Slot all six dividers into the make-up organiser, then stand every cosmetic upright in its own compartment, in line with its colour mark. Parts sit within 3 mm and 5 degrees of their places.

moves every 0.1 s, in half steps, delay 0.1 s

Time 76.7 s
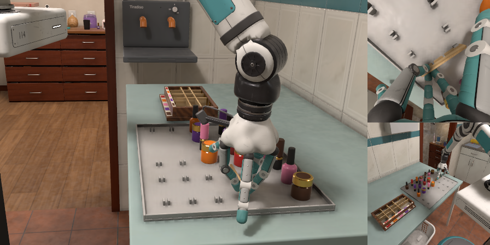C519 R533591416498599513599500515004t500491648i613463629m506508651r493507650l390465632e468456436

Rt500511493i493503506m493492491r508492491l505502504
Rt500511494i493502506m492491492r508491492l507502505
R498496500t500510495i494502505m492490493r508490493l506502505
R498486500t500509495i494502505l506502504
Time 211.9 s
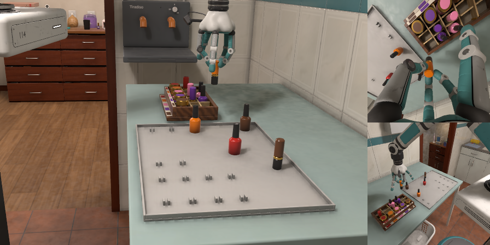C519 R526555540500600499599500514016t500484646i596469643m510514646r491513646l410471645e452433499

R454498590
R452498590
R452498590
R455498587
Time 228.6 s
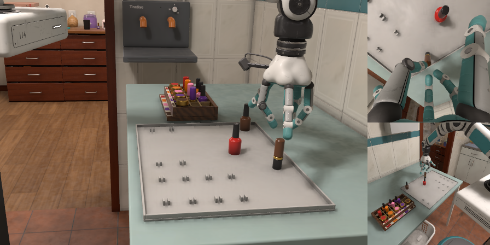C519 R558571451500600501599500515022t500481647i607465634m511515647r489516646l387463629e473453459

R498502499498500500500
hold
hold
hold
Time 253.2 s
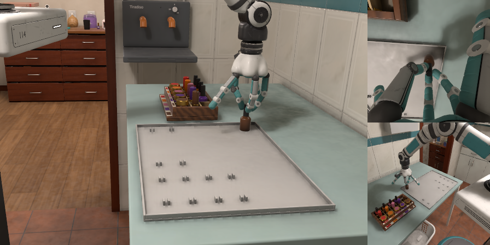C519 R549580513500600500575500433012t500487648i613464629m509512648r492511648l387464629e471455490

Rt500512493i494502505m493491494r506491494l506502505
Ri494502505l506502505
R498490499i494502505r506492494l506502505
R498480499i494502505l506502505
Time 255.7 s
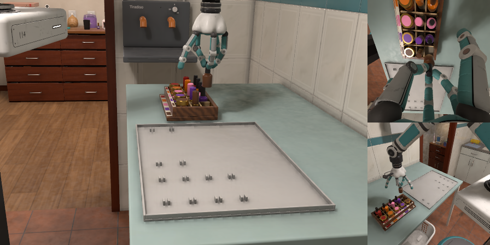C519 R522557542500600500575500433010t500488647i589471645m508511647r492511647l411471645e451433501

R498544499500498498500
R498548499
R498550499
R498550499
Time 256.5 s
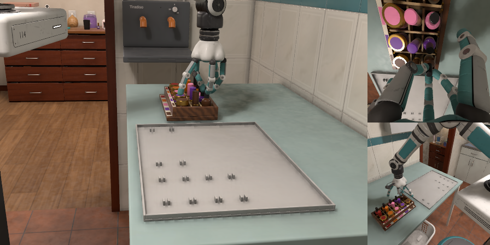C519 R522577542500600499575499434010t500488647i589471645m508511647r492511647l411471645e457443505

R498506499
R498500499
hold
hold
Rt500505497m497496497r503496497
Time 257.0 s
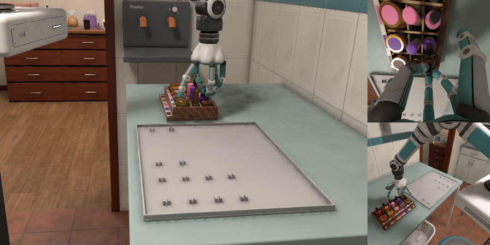C519 R522578542501600499575499434011t500487647i589471645m509511647r492511647l411471645e458444505

Rt500501500m500499500r500499500
Rt500499500m500501500r500501500
Rm500501500r500501500
Rt500499500m501501500r500501500
Rr499501500
Rt500495499i502500499m503504499r497504499l498499499
Rt500494499i512496493m502504500l489496494
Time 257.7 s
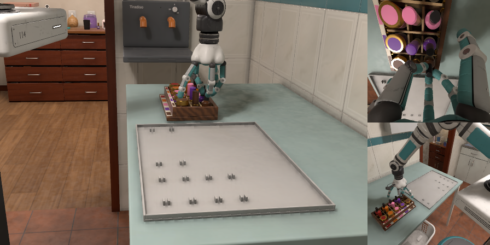C519 R522578542500600499575499434015t500485647i589471645m510513647r491512647l411471645e458444505

Rt500496500i517495489m502503500l484495491
Rt500499500i517495488m500500501r499501500l485495490
R498492499i512496491l488496491
R498482499l491497493
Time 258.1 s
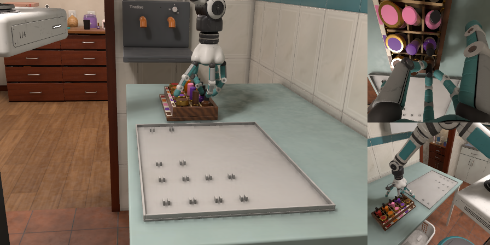C519 R522578542500600499575499434023t500480647i604466636m512516647r489516646l397467637e458444505

R497462497i505498496l494498495
R497438497l497499497
R494416493
R487402489
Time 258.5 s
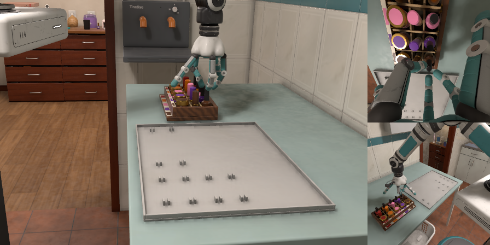C519 R522571542501600500575499434022t500481646i612463629m511515647r489516646l388464630e455440504

R473408474
R457426457
R446452447
R444480448
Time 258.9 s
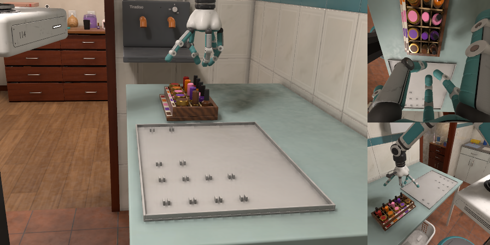C519 R516552537501600500575499434022t500481646i613463629m511515647r489516646l388464629e446426497

R455498458
R471502472
R484500483
R492500492
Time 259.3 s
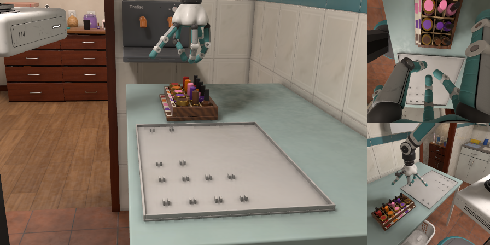C519 R507550528501600500575499434022t500481646i613463629m511515647r489516646l388464629e439420492

hold
hold
hold
hold
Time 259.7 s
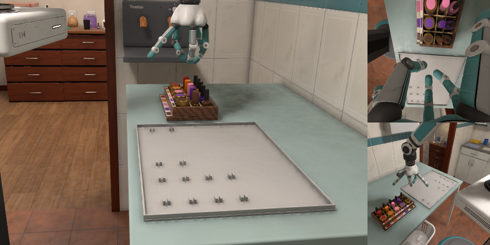C519 R506550527500600500575499434022t500481646i613463629m511515647r489516646l388464629e439419492

hold
hold
hold
hold
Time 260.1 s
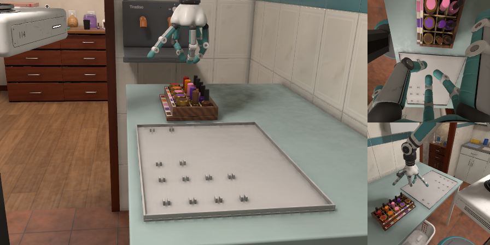C519 R506550527500600499575499434022t500481646i613463629m511515647r489516646l388464629e439419492

done
